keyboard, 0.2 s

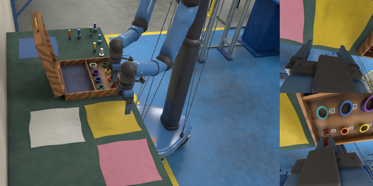R -29 1079 1404, 0 100 0, -34 0 94, 17. L 39 1031 1129, 0 100 0, -35 0 94, 94. Base. Camera 1162, 7 64 77, 99 -11 0

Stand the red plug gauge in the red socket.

R> d1 f3 x4
